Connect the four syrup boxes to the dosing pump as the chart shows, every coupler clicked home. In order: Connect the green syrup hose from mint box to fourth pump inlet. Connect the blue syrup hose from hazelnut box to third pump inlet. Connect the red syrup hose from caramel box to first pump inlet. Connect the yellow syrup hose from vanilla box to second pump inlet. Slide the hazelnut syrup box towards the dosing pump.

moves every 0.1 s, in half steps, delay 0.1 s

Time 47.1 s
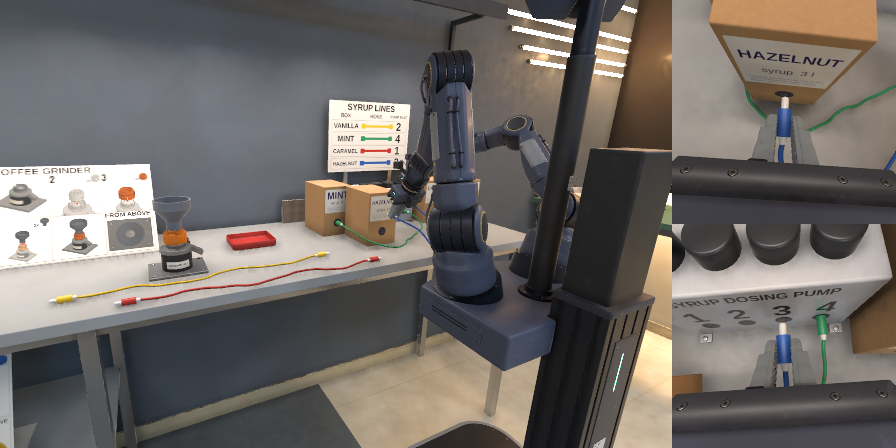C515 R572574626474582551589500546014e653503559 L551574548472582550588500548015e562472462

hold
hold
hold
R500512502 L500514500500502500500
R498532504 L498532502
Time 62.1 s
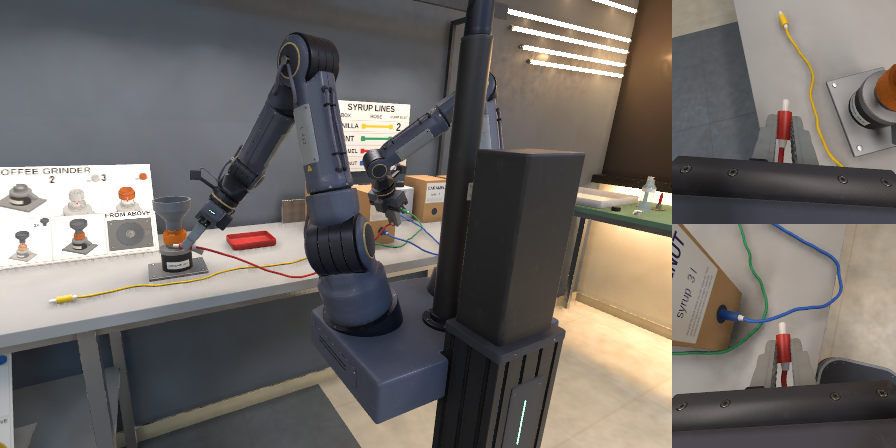C515 R552575531534584542572505431014e591479496 L414573458437576482487513598014e487474429

R554460538502474506500 L578460551488526505500
R554458538502474506500 L580460550488526505500
R554458540502472504500 L578460551488526503500
R552458538502472504500 L578460551488526503500
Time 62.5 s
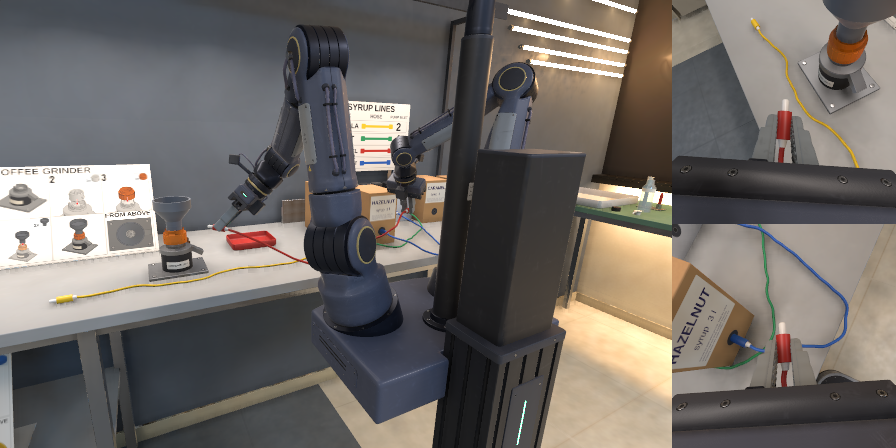C515 R562567539523584548583509445014e609476484 L429565468432573487503520598014e492472421

R552458538502474506500 L576460551488526503500
R554458538502472506500 L578460553488526503500
R554458536502472504500 L578460551490526502500
R547460532502476504500 L572464547490526504500
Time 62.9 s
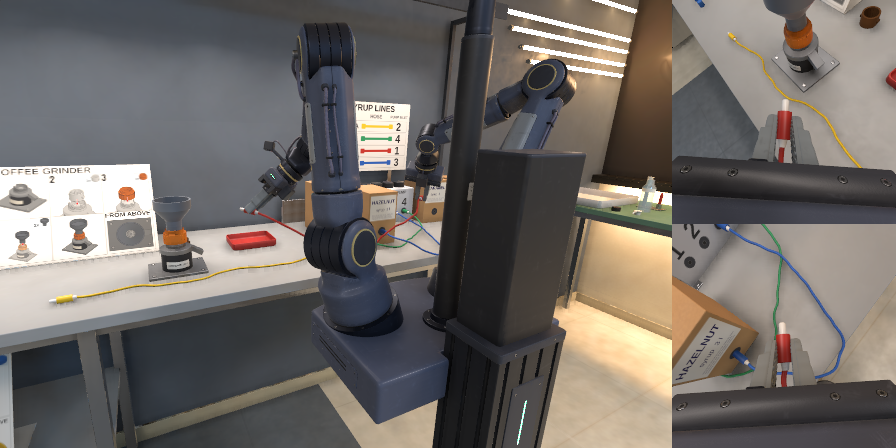C515 R574558548509584553592513464014e621476469 L446557480429570495522529593014e495471419

R541466528502478504500 L562468539490522502500
R531476521502484502500 L545476528494516502500
R521484513502490502500 L529484519496510500500
R508490504502494500500 L512494507498504500500
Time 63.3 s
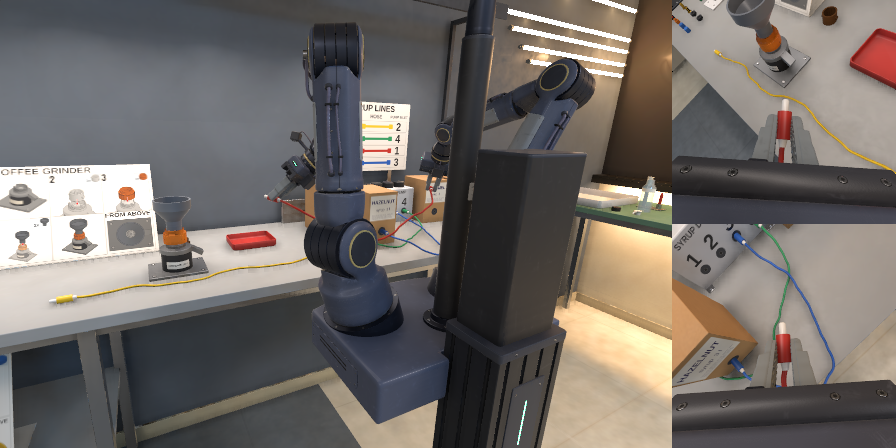C515 R583551555497584555597516480014e625477461 L460549489427568502537536586014e499471419

hold
R498498498
hold
hold
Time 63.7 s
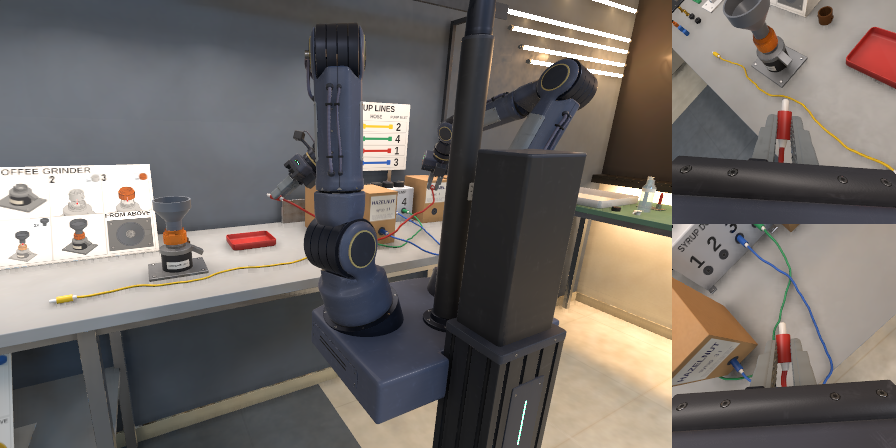C515 R584550555497583555597516482014e626477460 L461549490427568503537536585014e500471420

hold
L498500496
R498500496498500500500
L498500496
R498498496
hold
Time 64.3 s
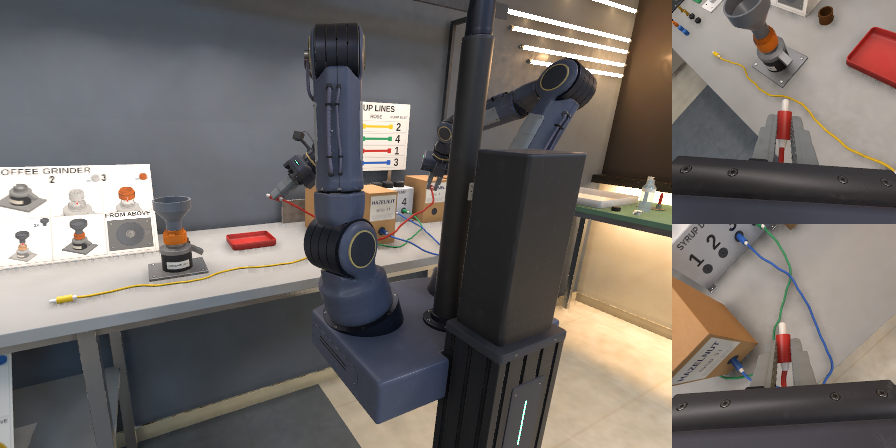C515 R584551555497584554597516481014e626477460 L461549490427568503537536585014e500471420

R500498498
L500498498
hold
B500497500
B500490500
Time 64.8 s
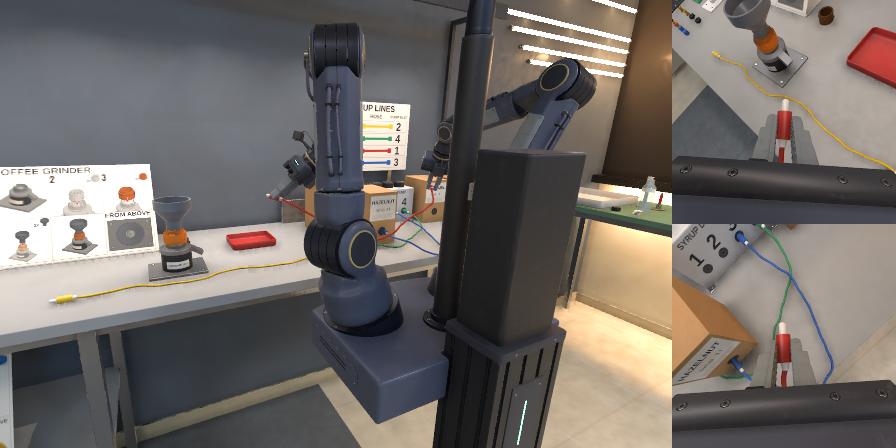C515 R583550555497584554597516481014e626477460 L461549490427569503537536585014e500471420

B500480500
B500469500
B500460500
B500451500
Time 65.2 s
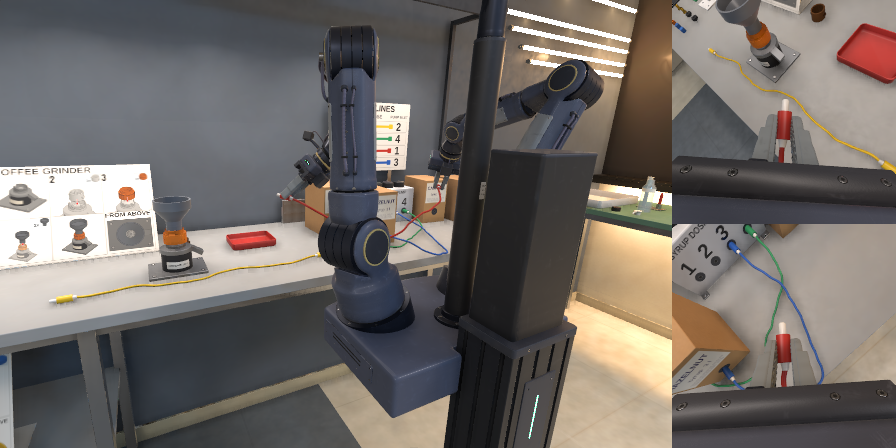C515 R592550559497584555597516481014e633477464 L469549494427569503538536585014e507471423

B500446499
B500439499
B499435500
B499434500
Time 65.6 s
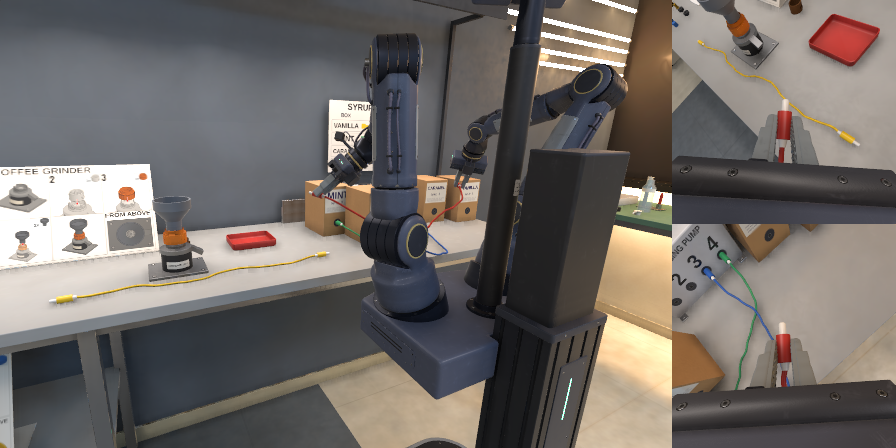C515 R615550571497584554597516481014e654477475 L492549506427569503538536585014e528471434

B500431499
B500432499
B500436500
B500441500
